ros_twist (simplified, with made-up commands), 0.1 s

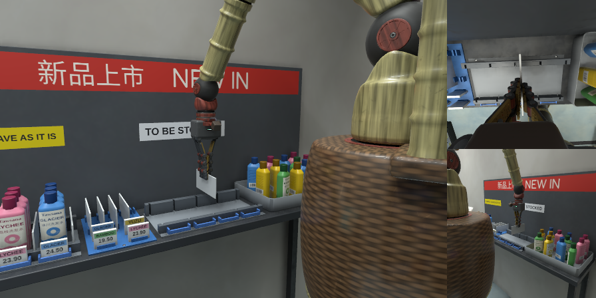R 587 -88 130, 0 0 -100, -42 -91 0, 3. Base. Camera -35 662 368, 58 -80 -16, -81 -59 0

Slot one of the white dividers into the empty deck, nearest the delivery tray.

twist: {linear: {x: -0.126, y: -0.176, z: -0.003}, angular: {x: 0.00, y: 0.00, z: 0.00}}
gripper: {position: 0.000}
cmd_vel: {linear: {x: 0.000, y: 0.000}, angular: {z: 0.00}}
